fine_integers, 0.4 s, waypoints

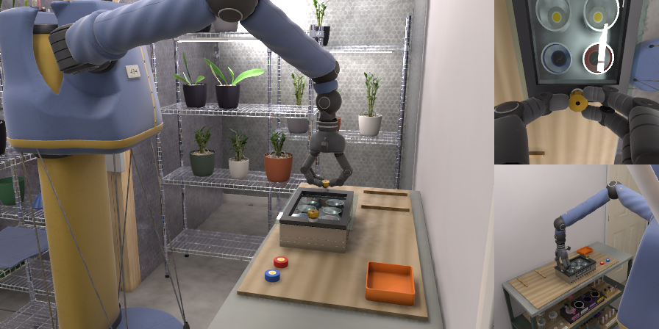R 804 -96 109, 0 0 -100, -99 13 0, 17, tips 0 -21 158, 15 18 159, -15 18 159. Base. Camera 870 -1510 551, -21 94 -26, 98 22 -1
80357,-9623,10907,20726,-23577,-35,1687,0,-2133,15820,1517,1783,15897,-1517,1826,15876,0,0,0

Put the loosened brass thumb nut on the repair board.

80181,-9453,10896,28423,-13212,76,219,0,-1193,15386,1517,1363,15736,-1517,1314,15657,-5,16,-1
